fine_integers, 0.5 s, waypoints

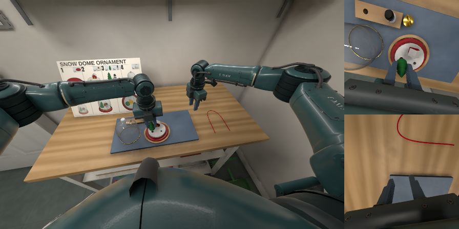R 549 -210 78, 1 0 -100, -97 -26 -1, 36. L 445 25 89, -1 0 -100, 1 -100 0, 22. Base. Camera 108 -14 508, 67 -12 -73, -17 -99 0
54868,-20960,7762,-24887,19121,-165,3578,44528,2484,8866,-31397,-166,147,2245,0,0,0

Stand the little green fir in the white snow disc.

54862,-20988,7746,-24883,19121,-167,3578,44562,2505,7506,-31404,-159,135,71,4,-2,-1
